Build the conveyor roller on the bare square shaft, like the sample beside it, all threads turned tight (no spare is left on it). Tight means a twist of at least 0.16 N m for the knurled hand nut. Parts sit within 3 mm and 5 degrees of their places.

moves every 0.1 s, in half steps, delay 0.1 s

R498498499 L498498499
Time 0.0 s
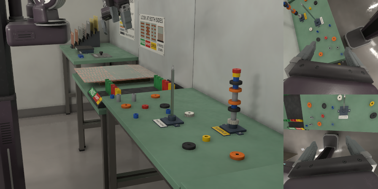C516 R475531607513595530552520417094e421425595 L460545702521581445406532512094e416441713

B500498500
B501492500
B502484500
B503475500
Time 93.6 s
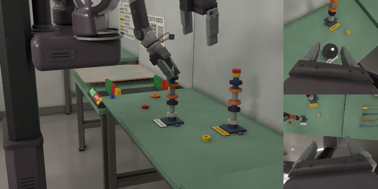C516 R534531493513595530551520417094e480425482 L529586617557578474459500409068e476477614

L482492505
L466486514
L447480523
L431478533500498500494
L427492549500490500500
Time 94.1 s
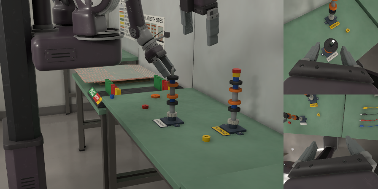C516 R534531493512595530551520417094e480425482 L521583621557578475459500409068e469472617

L427510562500482500488
L437532571500476500500
L445544576500470500493
L448548580500466500500
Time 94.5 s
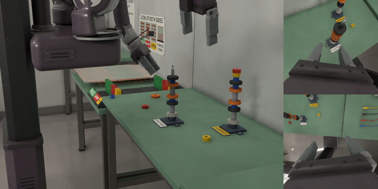C516 R534531493513595530551520417094e481425482 L506587634561577483473500404047e459477626

L447548582500466500497
L447544582500466500500
L445540583502464501500
L444538585503464499500
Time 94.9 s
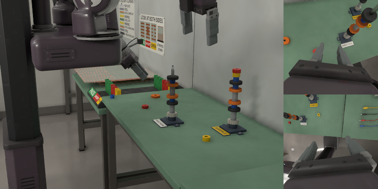C516 R534530494513595530551520417094e481425482 L495597652564577498497499400044e450487633

L444536585503464499497
L441534586502462501500
L443532586502462501500
L444532585501464498500
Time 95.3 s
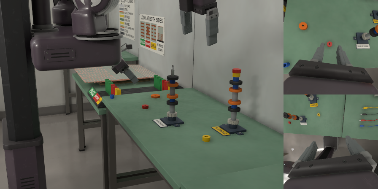C516 R534530494513595530551520417094e481425482 L483605671563576515524500403041e442497638

L442532584501464498500
L441530586502462501500
L441530586502462501500
L440530583502464501500
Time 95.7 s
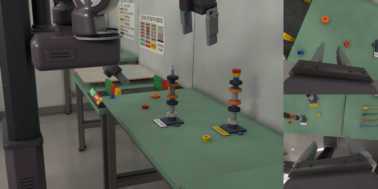C516 R534530494513595530551520417094e481425482 L471612689557576531549499413041e435507641

L441530581503464499500
L444528580503464499500
L447526573502468501500
L461518555502476501500
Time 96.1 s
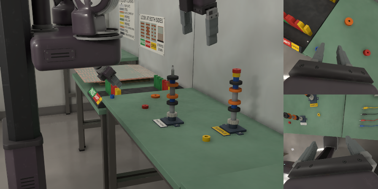C516 R534530494513595530551520417094e481425482 L459619707548575545569499427041e431518643

L473512536502482501500
L486504518502490501500
hold
L501498498502498501500
